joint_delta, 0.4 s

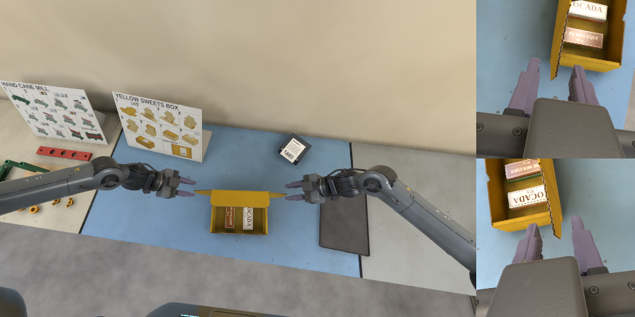R joints 37 59 -66 104 -52 9 28, 378 -174 223, -5 68 -73, 100 5 -3, 36. L joints 69 69 -113 112 -25 11 39, 352 201 224, 5 -68 -73, -100 -7 0, 36. Torso joints 717. Base. Camera 216 6 944, 36 4 -93, 10 -99 0

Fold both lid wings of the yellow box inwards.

R481474489490531470476500 L468461500482533473497500
